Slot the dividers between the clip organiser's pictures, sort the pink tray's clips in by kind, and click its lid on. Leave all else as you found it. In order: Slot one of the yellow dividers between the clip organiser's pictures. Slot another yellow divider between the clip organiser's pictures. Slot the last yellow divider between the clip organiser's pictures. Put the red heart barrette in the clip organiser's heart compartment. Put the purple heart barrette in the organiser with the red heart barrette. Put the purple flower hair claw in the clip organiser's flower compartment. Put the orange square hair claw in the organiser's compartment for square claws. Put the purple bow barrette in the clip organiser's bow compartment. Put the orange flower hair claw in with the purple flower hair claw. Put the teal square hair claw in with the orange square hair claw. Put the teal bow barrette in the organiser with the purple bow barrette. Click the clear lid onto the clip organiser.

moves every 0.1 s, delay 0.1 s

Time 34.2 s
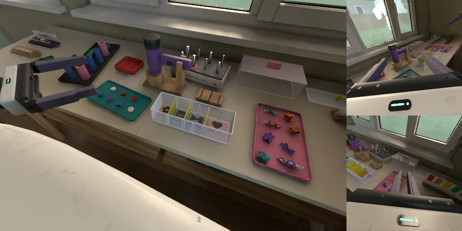C551 R603550293493543590600500508018e617532159 L442561335588507548547506412128e398597242 E525552

hold
hold
hold
L514502499500502502500
L530505497499505504460
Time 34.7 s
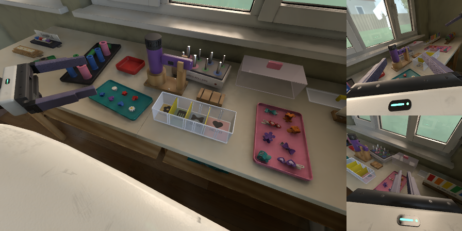C551 R603550293493543590600500508018e617532159 L442561335588507548547506412128e398597241 E525552

L542507496499506506460
L548508496499507507460
L551509496499508507500
L552509495499508507460
